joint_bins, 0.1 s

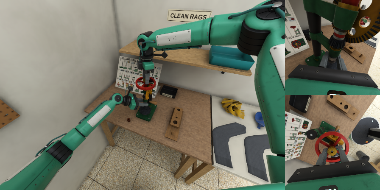R joints 119 15 -123 79 -57 74 130, 664 -71 331, 0 1 -100, -98 -18 0, 38. L joints 43 17 -49 79 87 -49 -52, 668 -73 134, 18 -89 -41, -98 -20 0, 27. Torso joints 675. Head -5 42. Camera 139 -7 692, 74 -6 -67, -9 -100 0

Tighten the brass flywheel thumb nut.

126 129 132 129 124 130 87 88 128 128 128 128 128 128 128 0 128 128 128
